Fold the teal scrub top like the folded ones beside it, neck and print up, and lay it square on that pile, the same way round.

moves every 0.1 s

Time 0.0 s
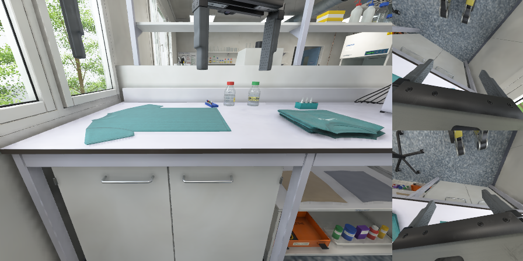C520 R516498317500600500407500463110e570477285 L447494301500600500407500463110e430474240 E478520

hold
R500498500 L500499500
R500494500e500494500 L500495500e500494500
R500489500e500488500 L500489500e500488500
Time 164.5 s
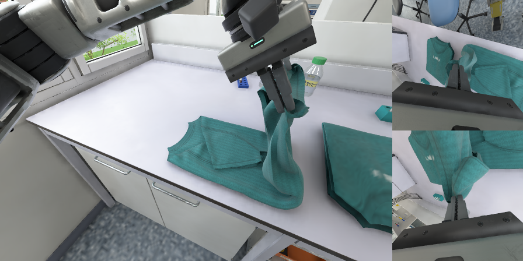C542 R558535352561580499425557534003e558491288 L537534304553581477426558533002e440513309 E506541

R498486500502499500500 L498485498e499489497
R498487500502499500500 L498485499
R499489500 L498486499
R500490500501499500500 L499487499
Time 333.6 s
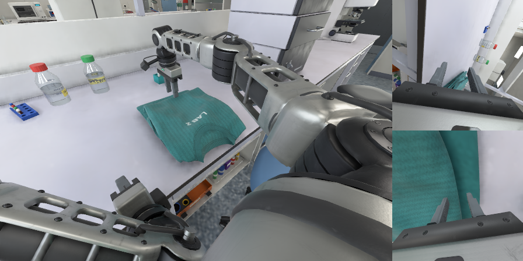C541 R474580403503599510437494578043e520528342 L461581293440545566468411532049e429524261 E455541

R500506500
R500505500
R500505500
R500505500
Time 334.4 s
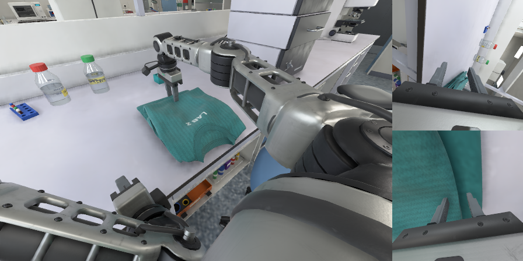C541 R474585403503600509438495578043e519530342 L461581293440545566468411532049e429524260 E455541

R500505500
R500506500
R500506500
R500506500
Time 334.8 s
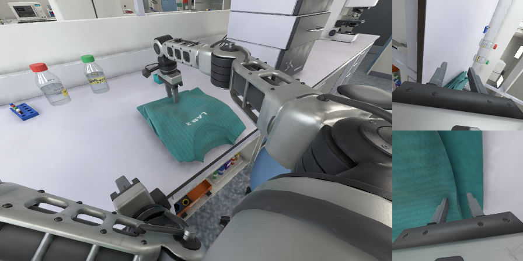C541 R474587403502600509438494578043e519531342 L461581293440545566468411532049e429524261 E455541

R500507501
R500500500
R500500500
hold
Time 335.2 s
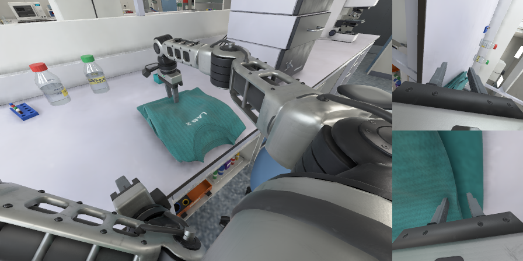C541 R474587402503600509438495578043e519531342 L461581293440545566468411532049e429524260 E455541

hold
hold
hold
hold
R500502500499499498497
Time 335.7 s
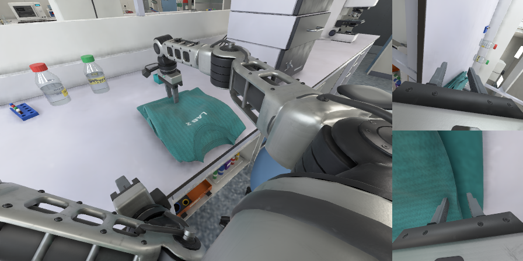C541 R474587402503600509438495578043e519531342 L461581293440545566468411532049e429524261 E455541

R501503500498499497494
R501504500498500498500
R501504499498500498497
R501504499497500498500
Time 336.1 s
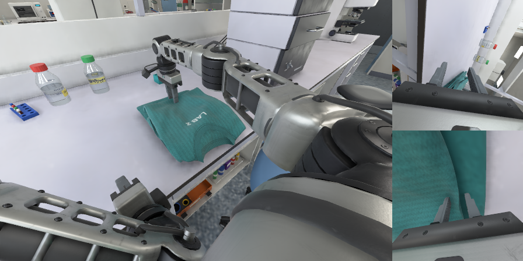C541 R475587402506600505437500578034e514531341 L461581293440545566468411532049e429524261 E455541

R501504500497500498497
R502504498498500498500
R502504498498500498496
hold
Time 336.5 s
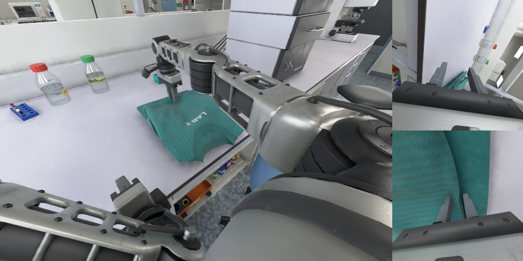C541 R475587401509600502437504578027e507532338 L461581293440545566468411532049e429524261 E455541

R500504500500500499497
R501503500
R501503499500500500496
hold
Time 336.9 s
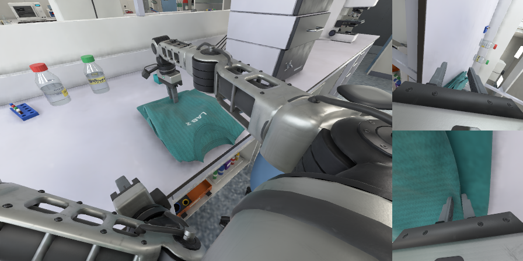C541 R476587401510600502437505578021e508532339 L461581293440545566468411532049e429524261 E455541

R501503499500500500497
hold
R501503499500500500496
R502503499
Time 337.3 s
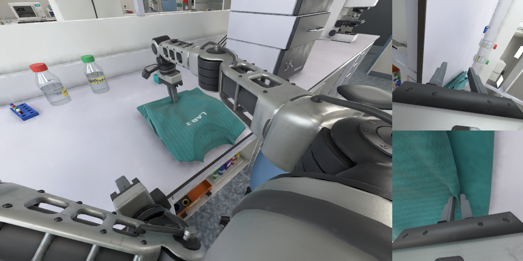C541 R476587400510600502437505577015e511532340 L461581293440545566468411532049e429524261 E455541

R502503499500500500493
R502503498500500500493
R502504498
hold
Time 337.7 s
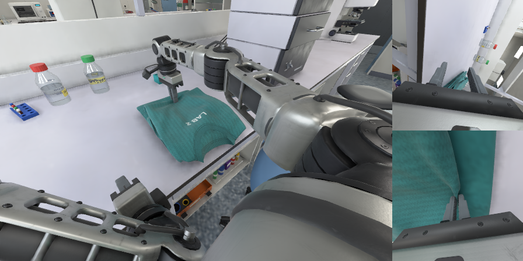C541 R476587399509600502437504577007e515532341 L461581293440545566468411532049e429524261 E455541

R502503499
hold
hold
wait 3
R501502500500500500500
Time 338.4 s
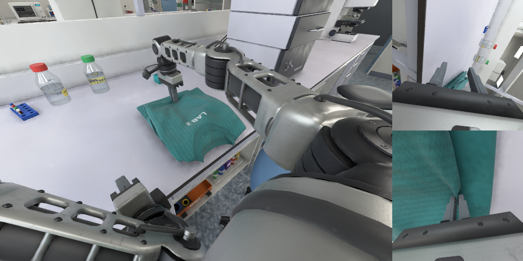C541 R477587399509600502437504577007e516531341 L461581293440545566468411532049e429524261 E455541

R501500500500501501500
R501498501501501501500
R501496501502500501500
R500495501502500502500
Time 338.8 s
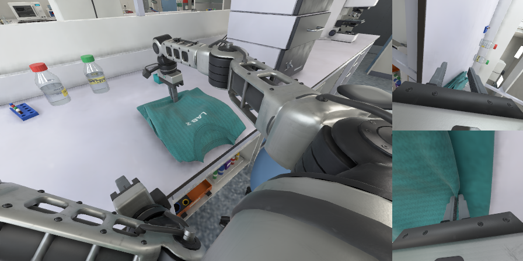C541 R477586399508600504437502578007e518531342 L461581293440545566468411532049e429524260 E455541

R500495501502501502500
R499495501502500502500
R499495501502500502500
R497496502502500503500
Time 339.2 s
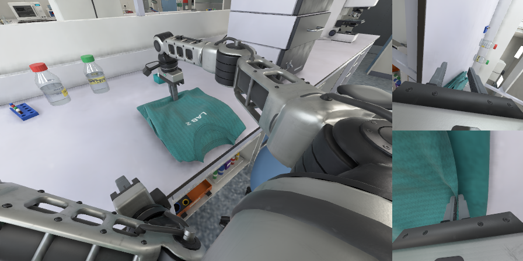C541 R477584400505600507437498578006e522530343 L461581293440545566468411532049e429524260 E455541

R496497504503500503500
R495497505503500502500
R493497505503500502500
R492498505503500503500
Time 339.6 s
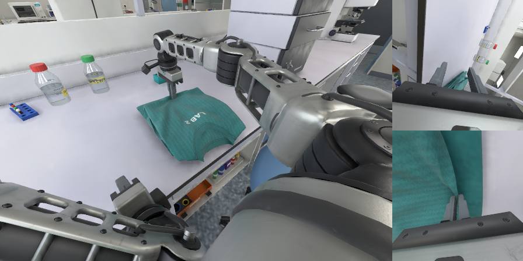C541 R474583402501599511438493578007e523530343 L461581293440545566468411532049e429524260 E455541

R493498506503500503500
R493499506503500502500
R493500505503500502500
R494501505504500503500
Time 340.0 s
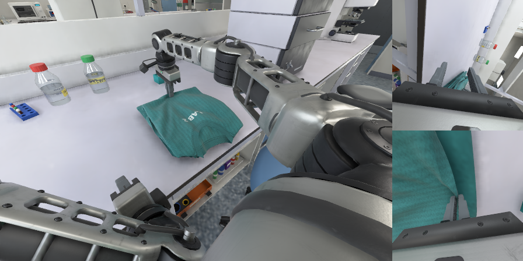C541 R471582404498599515438487577007e521530343 L461581293440545566468411532049e429524261 E455541

R494501505504500503500
R495501504503500502500
R494501504502500502500
R495501504502500502500
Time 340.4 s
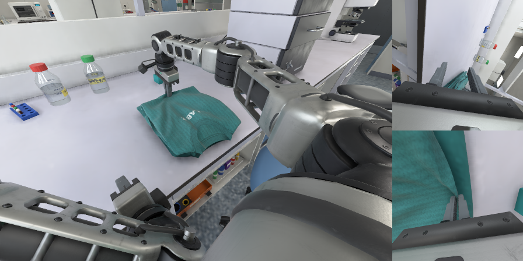C541 R469583406495598519439482577007e522530343 L461581293440545566468411532049e429524261 E455541

R496501504503500502500
R496501503503500502500
R496501503502500502500
hold
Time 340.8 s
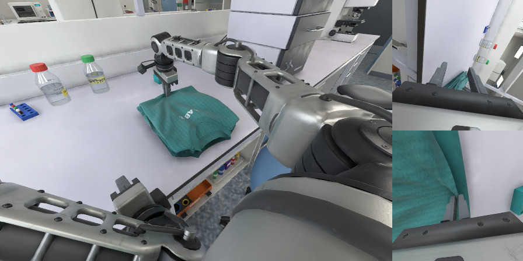C541 R467583407492597523439477576007e522531343 L461581293440545566468411532049e429524261 E455541

hold
R500501500
hold
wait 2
R500501500
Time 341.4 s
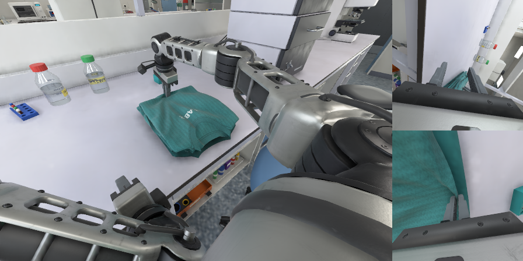C541 R467583407492597523439477576006e522531343 L461581293440545566468411532049e429524261 E455541

R499503500
R499504501
R498504501501500501500
R498503501
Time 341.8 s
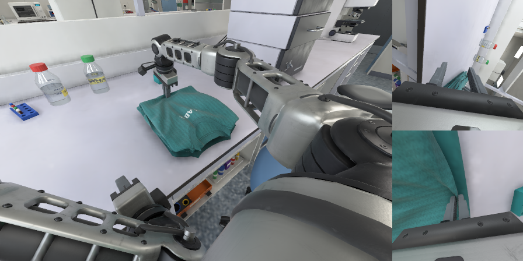C541 R467585407491597523439476576007e522532343 L461581293440545566468411532049e429524261 E455541

R499503501501500501497
R498502501
R498501502501500500507
R498500503
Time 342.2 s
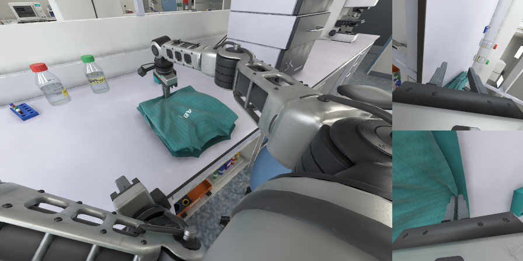C541 R466586408491597524439475576008e522532343 L461581293440545566468411532049e429524261 E455541

R497500503501500501512
R497499503
R498499503501500501509
R497499503502500501500
